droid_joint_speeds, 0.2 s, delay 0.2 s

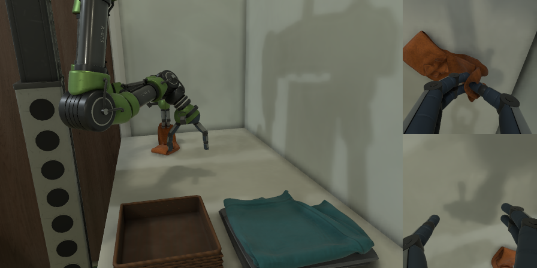R joints -41 -23 122 -36 -83 -115, 322 -96 121, 0 0 -100, -91 42 0, 112, tips 0 -65 145, 12 64 147, -12 64 147. L joints 5 -18 114 -42 -85 -103, 352 329 95, 1 6 -100, 13 99 6, 0, tips 0 7 141, 12 -8 145, -12 -9 144. Torso joints 723. Base. Camera -12 -1067 469, 35 89 -28, 93 -38 -3

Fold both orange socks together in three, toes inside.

[0.00, 0.00, 0.00, 0.00, 0.00, 0.00, 0.11, 0.000, 0.000, 0.000, 0.000, 0.000, 0.000, 0.000, 0.000, 0.000, 0.00, 0.01, -0.01, 0.00, 0.00, 0.00, 1.00, 0.000, 0.000, 0.000, 0.000, 0.000, 0.000, 0.000, 0.000, 0.000, 0.000, 0.000, 0.000, 0.00]
